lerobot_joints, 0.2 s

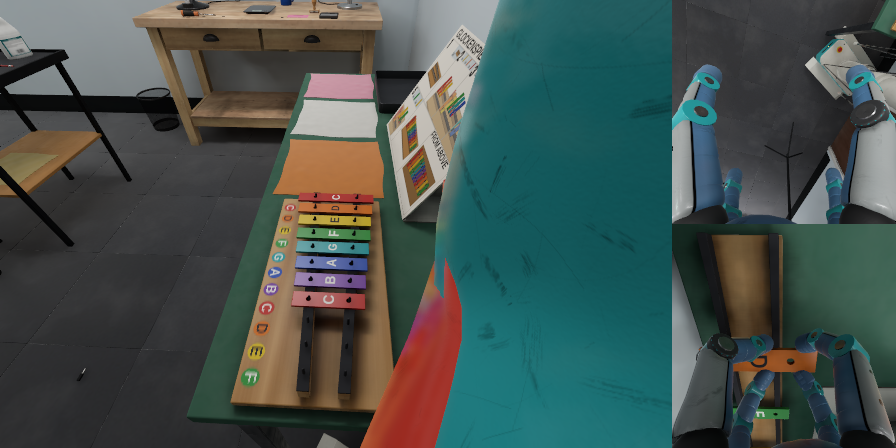R joints -25 95 -73 111 -25 -17 125, -49 -549 53, 0 -1 -100, 95 -30 0, 31, tips 0 -22 122, 22 0 122, 0 22 122, -22 0 122. L joints 85 58 -52 88 -83 112 -40, 484 271 509, 0 -1 -100, 0 -100 1, 126, tips 0 73 123, 73 0 123, 0 -73 123, -73 0 123. Torso joints 647. Base. Head -60 45. Camera 116 -71 424, 35 -61 -71, -87 -50 0
{"right_j1.pos": -25.0, "right_j2.pos": 95.0, "right_j3.pos": -72.9, "right_j4.pos": 110.8, "right_j5.pos": -24.7, "right_j6.pos": -16.8, "right_j7.pos": 125.3, "right_grip.pos": 24, "right_thumb_x.pos": 0.0, "right_thumb_y.pos": -22.1, "right_thumb_z.pos": 122.3, "right_index_x.pos": 22.3, "right_index_y.pos": 0.0, "right_index_z.pos": 121.7, "right_middle_x.pos": 0.0, "right_middle_y.pos": 22.1, "right_middle_z.pos": 121.7, "right_ring_x.pos": -22.0, "right_ring_y.pos": 0.0, "right_ring_z.pos": 121.9, "left_j1.pos": 84.5, "left_j2.pos": 58.0, "left_j3.pos": -51.6, "left_j4.pos": 87.9, "left_j5.pos": -82.7, "left_j6.pos": 111.8, "left_j7.pos": -39.8, "left_grip.pos": 100, "left_thumb_x.pos": 0.0, "left_thumb_y.pos": 72.7, "left_thumb_z.pos": 123.1, "left_index_x.pos": 72.8, "left_index_y.pos": 0.0, "left_index_z.pos": 123.1, "left_middle_x.pos": 0.0, "left_middle_y.pos": -72.8, "left_middle_z.pos": 123.1, "left_ring_x.pos": -72.8, "left_ring_y.pos": 0.0, "left_ring_z.pos": 123.1, "t1.pos": 646.7, "forward.pos": 0.0, "left.pos": 0.0, "turn_left.pos": 0.0, "pan.pos": -60.0, "tilt.pos": 44.9}

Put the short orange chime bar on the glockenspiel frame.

{"right_j1.pos": -17.0, "right_j2.pos": 97.7, "right_j3.pos": -78.2, "right_j4.pos": 118.0, "right_j5.pos": -13.0, "right_j6.pos": -21.0, "right_j7.pos": 116.4, "right_grip.pos": 13, "right_thumb_x.pos": 0.0, "right_thumb_y.pos": -3.8, "right_thumb_z.pos": 112.9, "right_index_x.pos": -0.6, "right_index_y.pos": 0.0, "right_index_z.pos": 109.7, "right_middle_x.pos": 0.0, "right_middle_y.pos": -1.0, "right_middle_z.pos": 109.7, "right_ring_x.pos": 2.5, "right_ring_y.pos": 0.0, "right_ring_z.pos": 108.6, "left_j1.pos": 84.5, "left_j2.pos": 58.0, "left_j3.pos": -51.6, "left_j4.pos": 87.9, "left_j5.pos": -82.7, "left_j6.pos": 111.8, "left_j7.pos": -39.8, "left_grip.pos": 100, "left_thumb_x.pos": 0.0, "left_thumb_y.pos": 72.7, "left_thumb_z.pos": 123.1, "left_index_x.pos": 72.8, "left_index_y.pos": 0.0, "left_index_z.pos": 123.1, "left_middle_x.pos": 0.0, "left_middle_y.pos": -72.8, "left_middle_z.pos": 123.1, "left_ring_x.pos": -72.8, "left_ring_y.pos": 0.0, "left_ring_z.pos": 123.1, "t1.pos": 646.7, "forward.pos": 0.2, "left.pos": -0.1, "turn_left.pos": 0.0, "pan.pos": -60.0, "tilt.pos": 44.8}
